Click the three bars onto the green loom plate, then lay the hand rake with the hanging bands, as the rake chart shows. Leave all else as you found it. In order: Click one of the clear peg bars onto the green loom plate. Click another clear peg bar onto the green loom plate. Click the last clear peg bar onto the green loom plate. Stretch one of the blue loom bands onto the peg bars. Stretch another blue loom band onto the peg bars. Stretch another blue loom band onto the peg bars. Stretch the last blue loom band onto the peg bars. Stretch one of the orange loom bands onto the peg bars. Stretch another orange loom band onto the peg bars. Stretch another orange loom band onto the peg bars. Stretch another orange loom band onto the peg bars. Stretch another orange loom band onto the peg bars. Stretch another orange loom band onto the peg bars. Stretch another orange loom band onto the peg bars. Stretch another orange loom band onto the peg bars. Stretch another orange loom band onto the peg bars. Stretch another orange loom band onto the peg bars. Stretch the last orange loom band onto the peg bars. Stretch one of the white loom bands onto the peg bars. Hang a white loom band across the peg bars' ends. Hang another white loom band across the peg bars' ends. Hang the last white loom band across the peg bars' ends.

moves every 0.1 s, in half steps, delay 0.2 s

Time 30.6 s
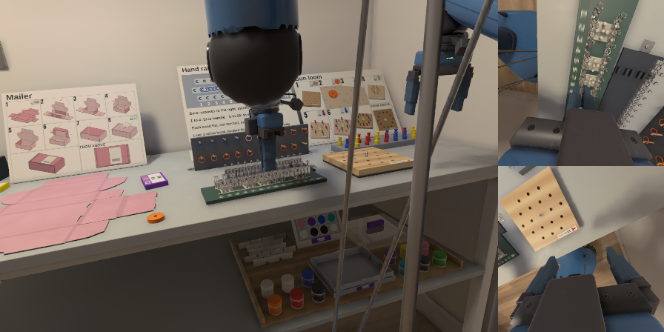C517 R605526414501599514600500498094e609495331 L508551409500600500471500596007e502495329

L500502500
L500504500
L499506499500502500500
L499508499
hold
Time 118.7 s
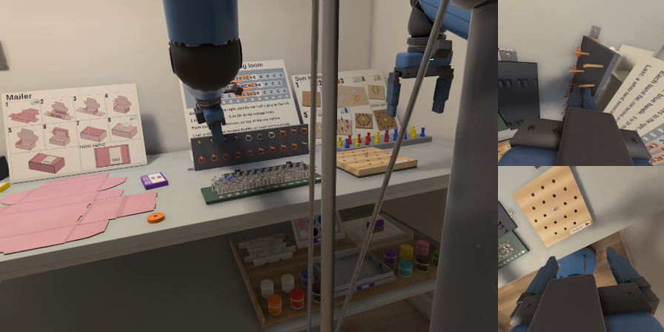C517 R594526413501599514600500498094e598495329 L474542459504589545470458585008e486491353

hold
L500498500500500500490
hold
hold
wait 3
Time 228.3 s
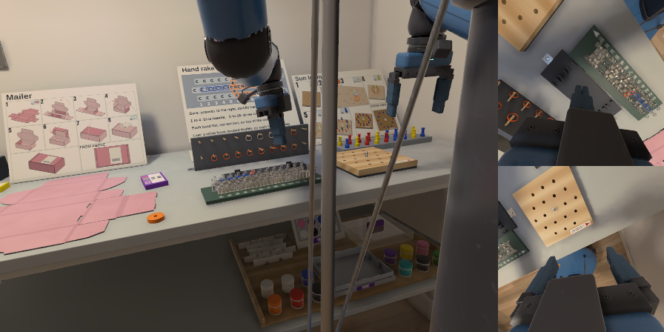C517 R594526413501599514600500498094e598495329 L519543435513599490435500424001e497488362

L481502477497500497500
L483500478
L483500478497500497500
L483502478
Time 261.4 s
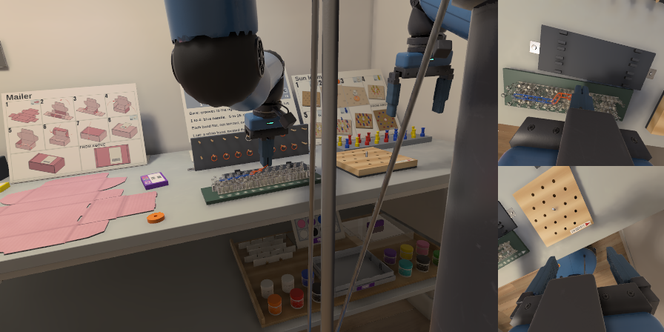C517 R594526413501599514600500498094e598495329 L507552421495598519596500529001e492495333

L504502502485500495500
L504502502486500497500
L504502499487500495500
L504500496492500497500
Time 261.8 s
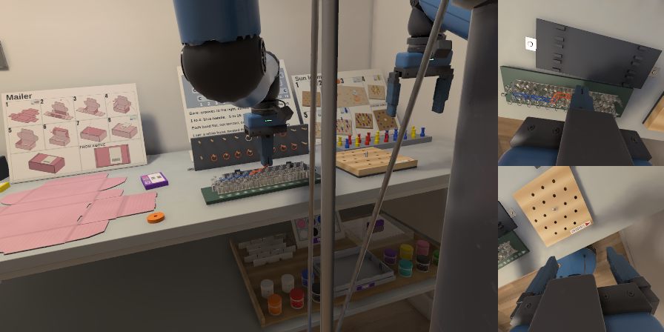C517 R594526413501599514600500498094e598495329 L508552422498600506596500529001e494494340

L505500493
L505500490500504500500
L505500490500510500500
L506500495500522500500
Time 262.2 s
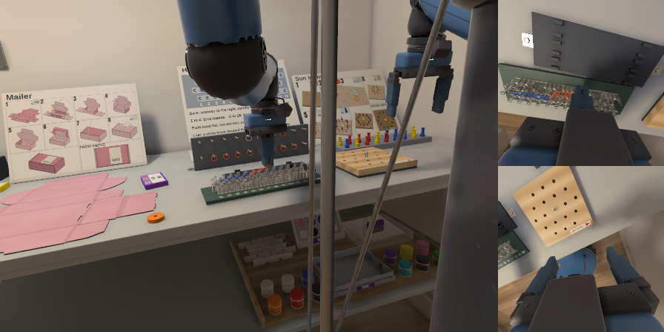C517 R594526413501599514600500498094e598495329 L508553421500600500596500529001e494494342

L506500497500534500500
L506500497500550500500
L509500498500564500500
L509500498500570500500
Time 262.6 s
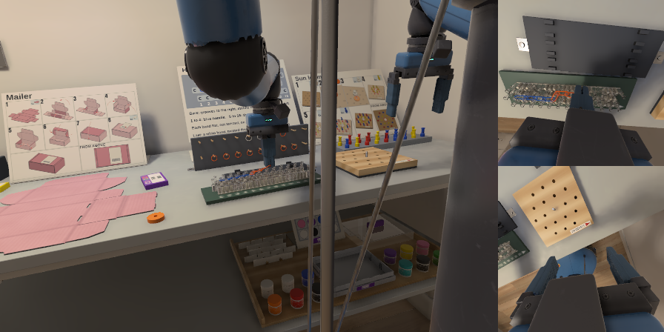C517 R594526413501599514600500498094e598495329 L509553420500600500599500513001e494494341

L507500496499570499500
L509500495499572499500
L509500495500572500500
L507500493500572500500
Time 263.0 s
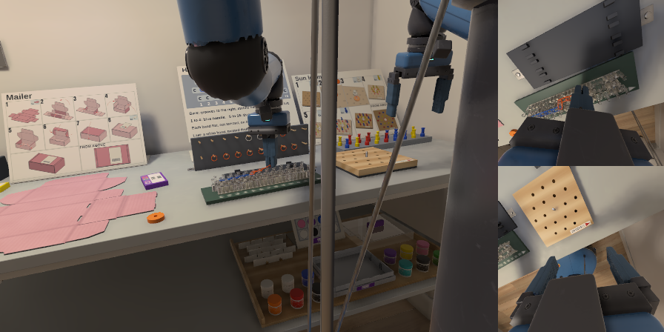C517 R594526413501599514600500498094e598495329 L511553420500600500593500462001e494494341

L506500492500572500500
L506500492500572500500
L505500490499572499500
L502500490499572499500
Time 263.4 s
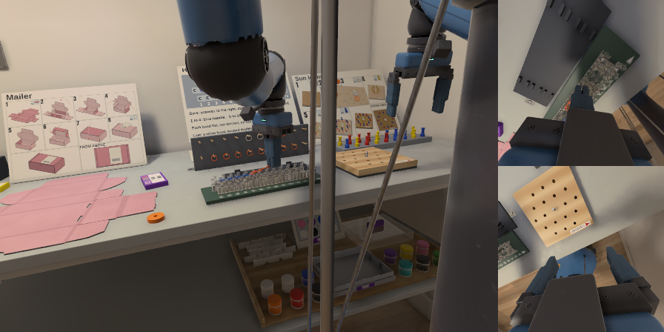C517 R594526413501599514600500498094e598495329 L512553418500600500564500423001e494494340

L502500490500570500500
L503500492500564497500
L502500493499552496500
L499498496499530490500
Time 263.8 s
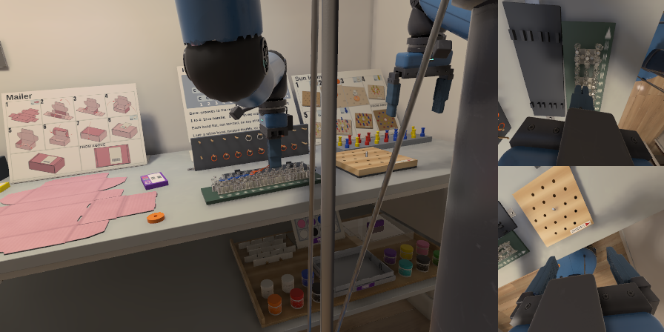C517 R594526413501599514600500498094e598495329 L512553416500600500507500400001e494494339

L500498497498510483500
L500498500495502480500
L500498500495502480500
L500498500497502479500
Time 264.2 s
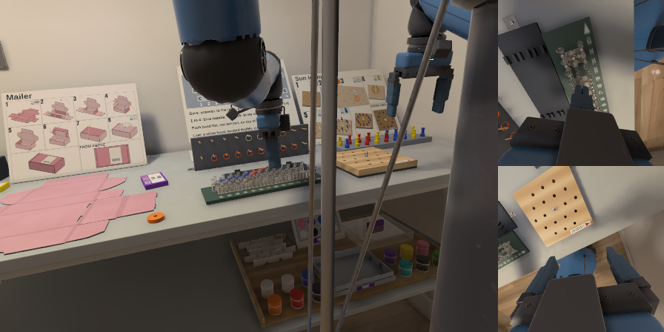C517 R594526413501599514600500498094e598495329 L512552415507600498482500402001e493494338

L500498500497502479500
L500498500495502480500
L499498499495502480500
L497500500497500479500
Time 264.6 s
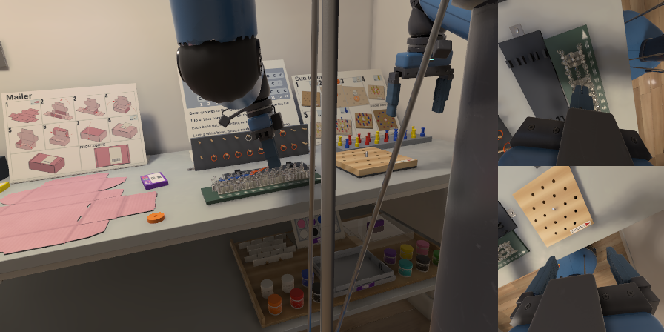C517 R594526413501599514600500498094e598495329 L512552416523597495480500402001e492494339

L497500500497500479500
L497500500495502480500
L499498499497502481500
L499500496498502486500
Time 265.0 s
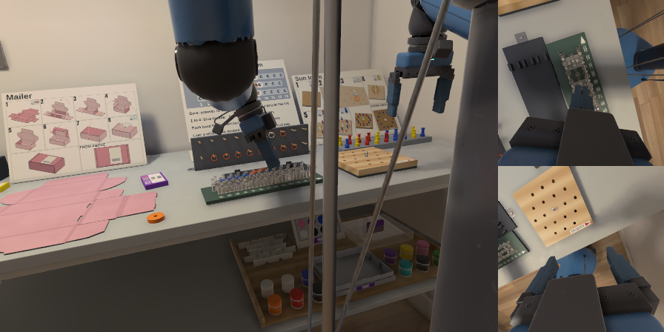C517 R594526413501599514600500498094e598495329 L512552415538592492479500402001e491494341

L499500493499502493500
L498500491
L499500490
hold
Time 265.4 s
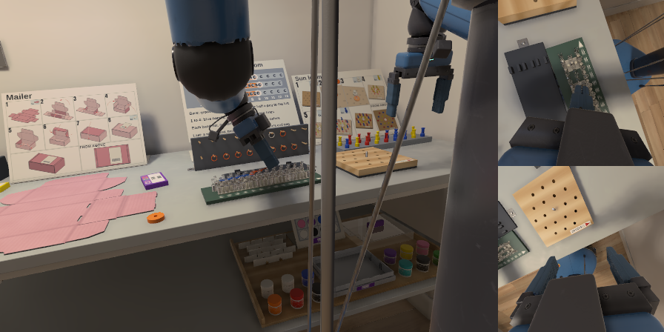C517 R594526413501599514600500498094e598495329 L512552415547587489477500403001e490494342

hold
hold
L501500499500500500506
hold
hold
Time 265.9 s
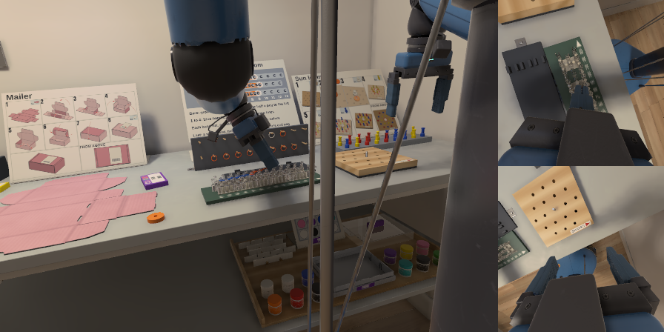C517 R594526413501599514600500498094e598495329 L512552414547588489477500403001e490494341

L500500503
L501498507
L502498509
L502498509
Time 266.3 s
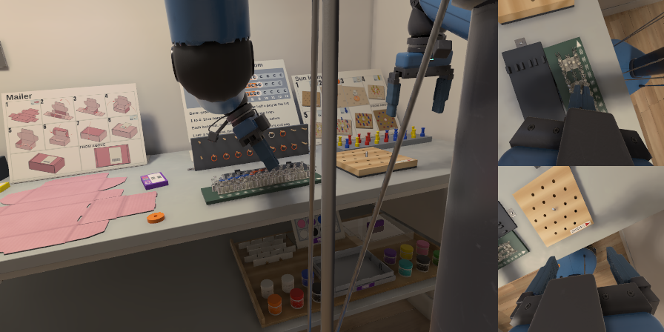C517 R594526413501599514600500498094e598495329 L512552414547588489477500403005e490494341

L502496509
L503494503500502500500
L501496499503512506500
L502498496508524514500
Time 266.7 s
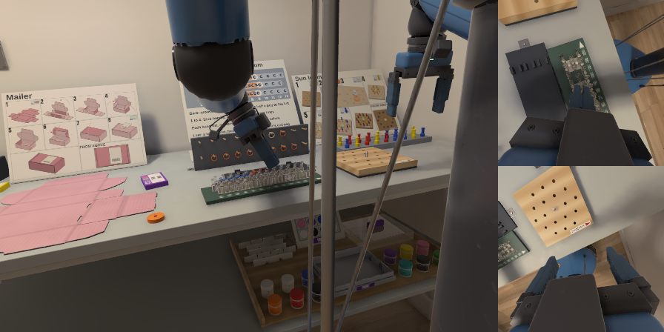C517 R594526413501599514600500498094e598495329 L512551416547588489477500403004e490494343

L503498497509534522500
L502500496508540523500
L500496497505532517500
L499494499504516507500
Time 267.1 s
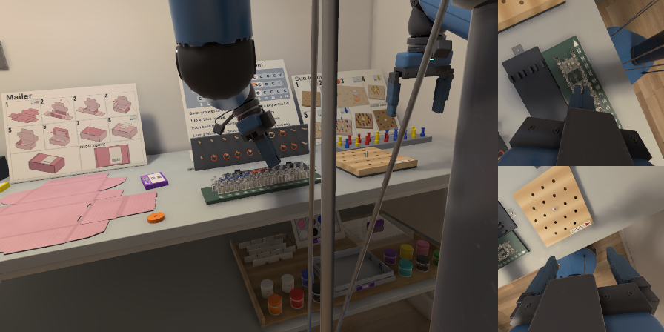C517 R594526413501599514600500498094e598495329 L513551415536592486461501408004e491494344

L497496500504488496500
L493498501503460486500
L490498504504446478500
L490496507503440473500
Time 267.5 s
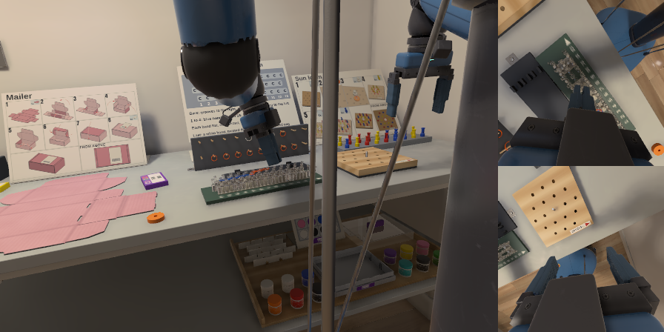C517 R594526413501599514600500498094e598495329 L512550415529595486452502412004e492494343

L490496507498438469500
L487498507497440465500
L487498507494448464500
L488498505493458469500
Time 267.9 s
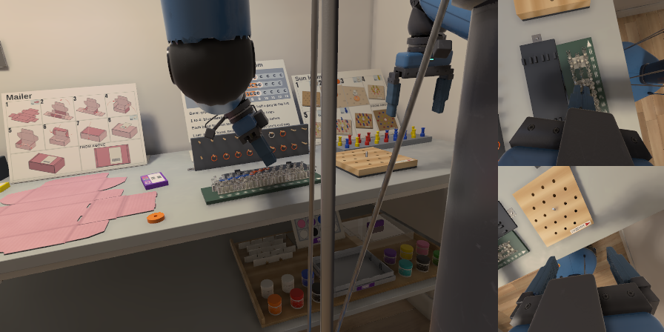C517 R594526413501599514600500498094e598495329 L510550416549587505495508400004e490495334

L493504504495474480500
L497512500498490491500
L500512500
L501512499
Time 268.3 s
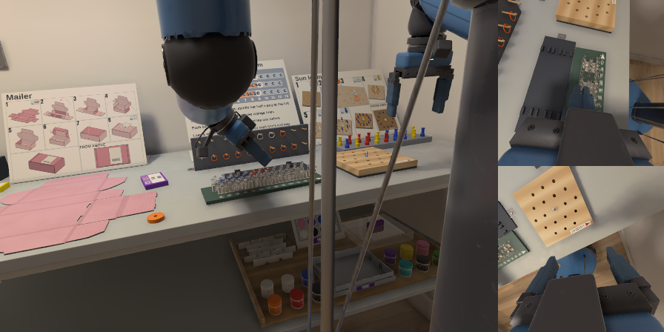C517 R594526413501599514600500498094e598495329 L508550418564575519528500404004e490495330

hold
hold
L500494500
L500486500
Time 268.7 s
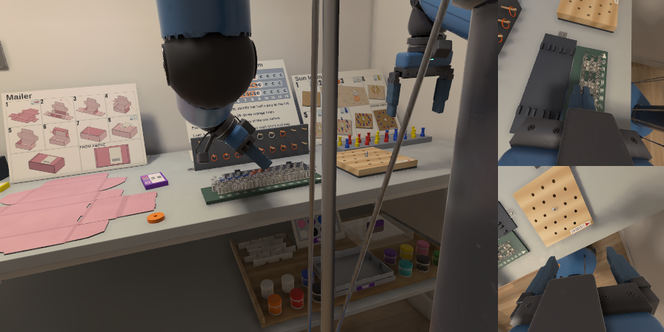C517 R594526413501599514600500498094e598495329 L508552418564574519529500404004e490495330

L500482500
L501482499
hold
L500496500
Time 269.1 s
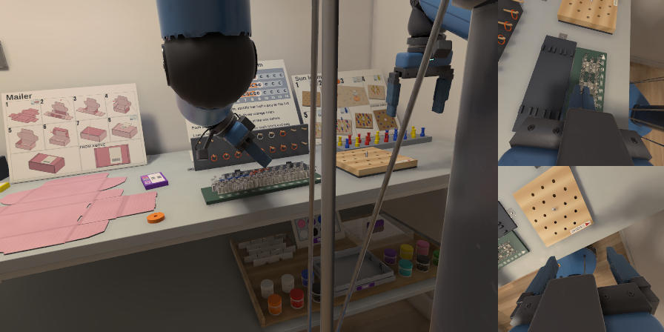C517 R594526413501599514600500498094e598495329 L508549418564574519529500404004e490495330

hold
hold
hold
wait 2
L500502500
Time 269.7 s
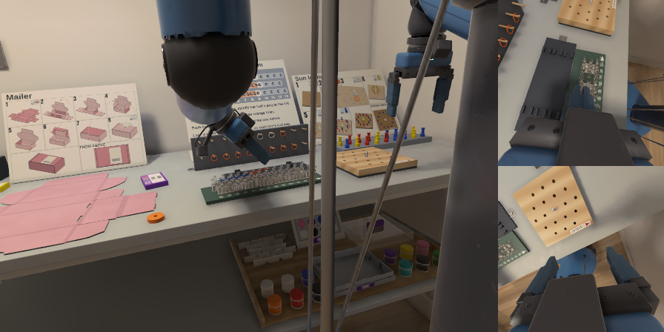C517 R594526413501599514600500498094e598495329 L508548418564574519529500404004e490495329

hold
hold
hold
L503482503500498503495
L507464510501498507500
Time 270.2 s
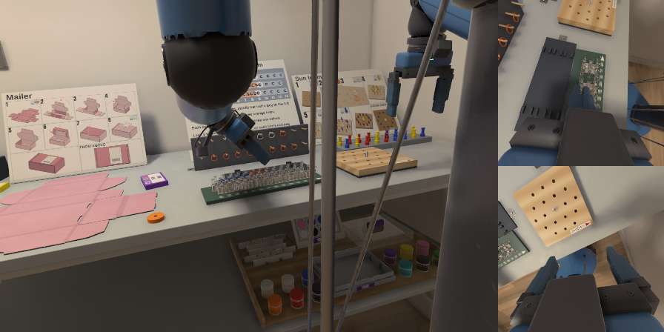C517 R594526413501599514600500498094e598495329 L508548418564574519529500404004e490495329

L514462530504498516500
L525468553506498527500
L533470568507496534500
L535470574507494537500
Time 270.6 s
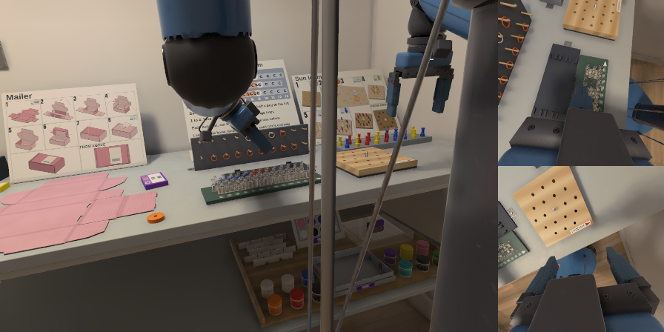C517 R594526413501599514600500498094e598495329 L510542422557579522530505405000e490495330

L535472574507494537500
L535472576508496539500
L534474575508496539500
L535474574508494539500
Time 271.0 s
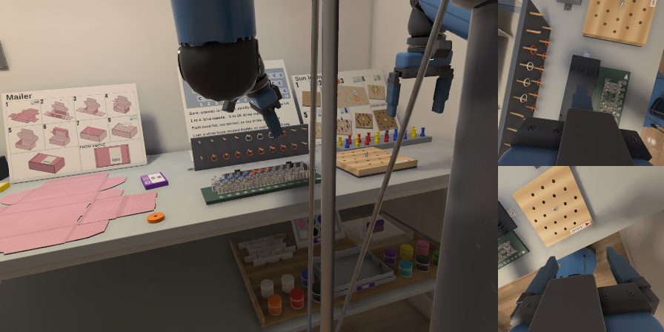C517 R594526413501599514600500498094e598495329 L518536439531591528530519407000e492494341

L534474575508494539500
L532474574508496539512
L528484569507496534500
L523496563507496529500
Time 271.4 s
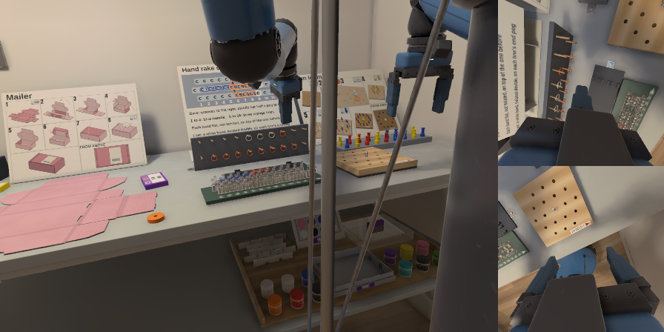C517 R594526413501599514600500498094e598495329 L525531453506594534527532409000e500489358

L509512546505498517500
L500524530502500509500
L492532518
L492528512
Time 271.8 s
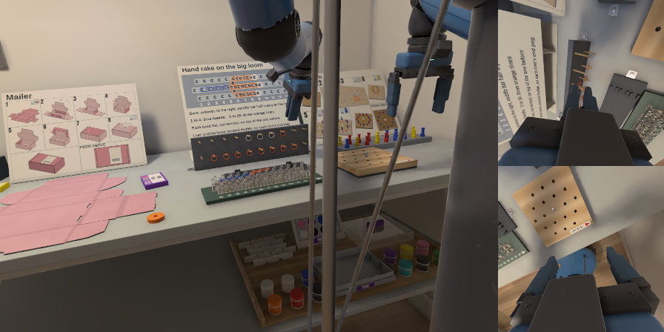C517 R594526413501599514600500498094e598495329 L530531468484591539521541411012e509482370

L497518506
hold
L500500500
hold
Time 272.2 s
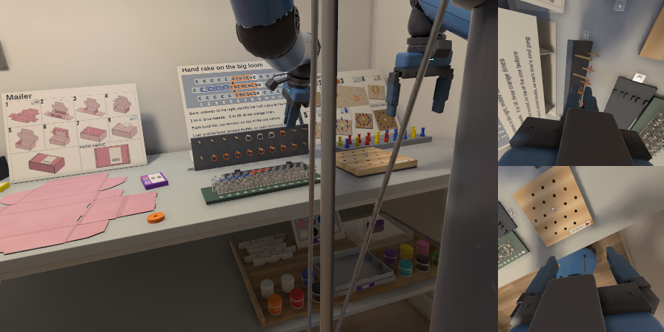C517 R594526413501599514600500498094e598495329 L529536470484591539521542412012e510480373

hold
L498508504
L497518508500498500500
L498520510
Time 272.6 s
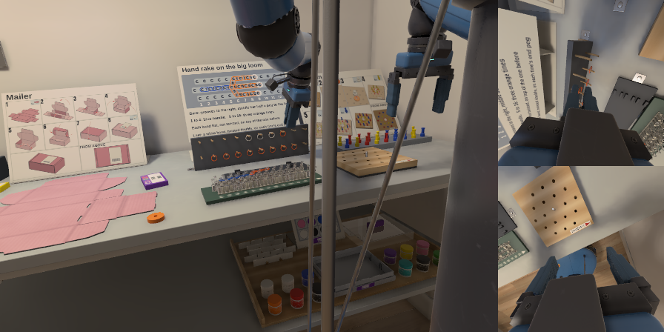C517 R594526413501599514600500498094e598495329 L529536470484591539521542412012e509480373

L500516508
L498514507
L498510504
L497510503
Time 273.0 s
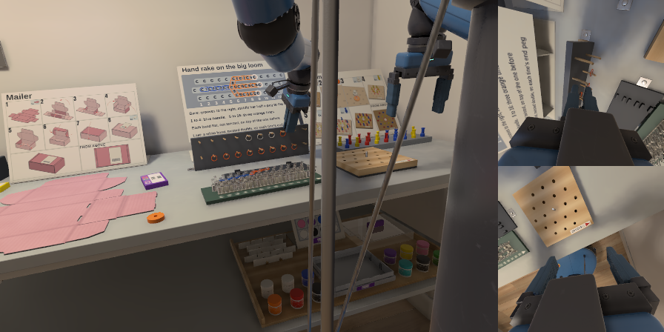C517 R594526413501599514600500498094e598495329 L529540472483591539521542412012e510479375

L496512504
hold
hold
hold
hold
